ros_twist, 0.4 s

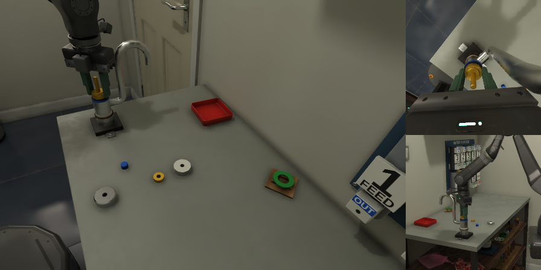R 536 -90 122, 0 0 -100, 55 -84 0, 37. Base. Camera 300 -671 481, 58 48 -66, 68 -73 7

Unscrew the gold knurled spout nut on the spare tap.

twist: {linear: {x: 0.001, y: -0.001, z: 0.001}, angular: {x: 0.00, y: 0.00, z: -2.11}}
gripper: {position: 0.052}
cmd_vel: {linear: {x: 0.000, y: 0.000}, angular: {z: 0.000}}
